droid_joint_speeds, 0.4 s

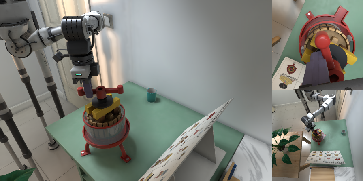R joints -38 103 79 99 76 99 90, 730 -111 292, 1 0 -100, -46 89 0, 0. Torso joints 645. Base. Camera 1121 -492 646, -40 73 -55, 89 46 -2

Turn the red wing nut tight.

[-0.32, -0.05, -0.04, 0.04, 0.03, 0.04, 0.27, 1.00, 0.000, 0.000, 0.000, 0.000]
